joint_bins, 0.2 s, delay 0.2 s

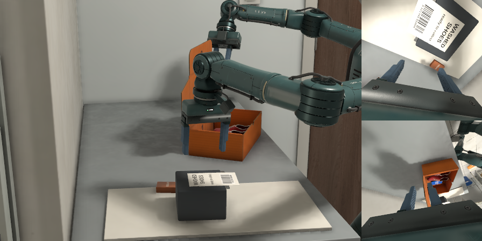R joints 104 36 -99 49 -51 90 -76, 600 -240 206, 0 52 -85, -100 -1 -1, 30. L joints 100 67 -93 98 -86 91 -22, 467 368 129, 7 -3 -100, 79 61 3, 86. Torso joints 326. Base. Camera 80 1605 600, 32 -90 -30, -94 -34 -1

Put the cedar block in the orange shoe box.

129 128 128 129 128 128 129 70 129 99 118 85 131 125 86 200 126 128 128 128
